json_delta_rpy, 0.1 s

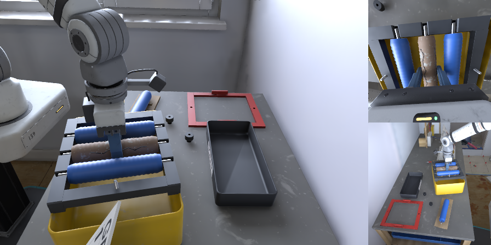R 526 -213 132, -1 1 -100, 37 -93 -1, 37. Camera 713 -589 482, -11 81 -58, 99 16 3

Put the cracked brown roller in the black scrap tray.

{"arm": {"position": {"x": 0.0, "y": 0.1, "z": 1.6}, "grip": 0.00}}
